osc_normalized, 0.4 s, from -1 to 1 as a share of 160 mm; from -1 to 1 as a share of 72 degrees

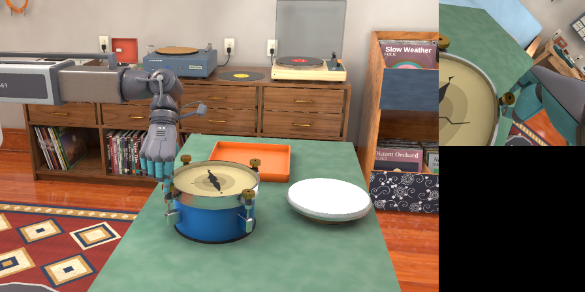R 575 -392 142, 0 1 -100, -32 -95 -1, 14, tips 16 23 122, 15 70 123, 6 35 84, -9 31 77, -18 32 68. Base. Camera 444 -1351 592, 24 91 -35, 97 -25 0

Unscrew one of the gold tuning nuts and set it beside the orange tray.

[-0.001, 0.001, 0.001, -0.003, 0.001, -0.008, 0.85, 0.001, 0.037, 0.000, 0.006, -0.051, -0.006, -0.003, 0.004, 0.011, 0.000, 0.000, 0.000, 0.000, 0.000, 0.000, 0.000, 0.000, 0.000]
